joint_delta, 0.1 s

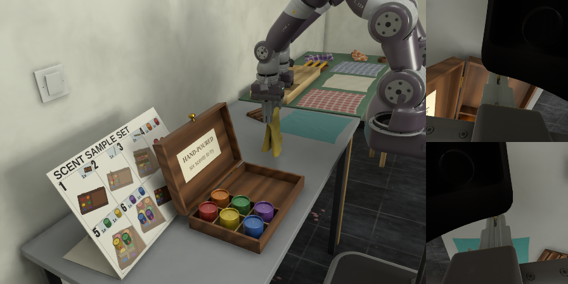R joints -31 32 15 85 1 48 -66, 447 42 196, -1 1 -100, 99 10 0, 2. L joints -4 17 24 100 1 39 -81, 434 161 193, -1 -1 -100, -99 -10 1, 2. Torso joints 733. Base. Camera 16 1147 650, 48 -75 -45, -85 -52 -6

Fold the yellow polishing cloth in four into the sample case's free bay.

R486507496489501503558501 L520511495485495507439498 B500500500
